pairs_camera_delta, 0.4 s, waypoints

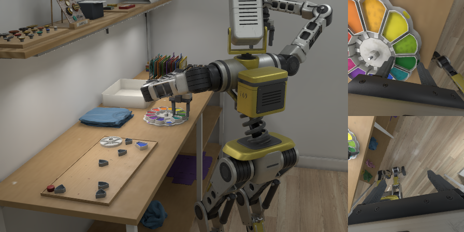R 434 -355 2098, 2 93 36, 88 -19 43, 110. L 36 -10 2178, 2 93 37, 95 10 -31, 63. Base. Camera 1588, -2 -93 -36

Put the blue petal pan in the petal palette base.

R: position x=+0 y=+0 z=+0 | L: position x=-29 y=-14 z=-61 rotation rx=+0.2 ry=+3.4 rz=+1.4 grip=+3 | base forward=+0 left=+0 turn_left=+0.0
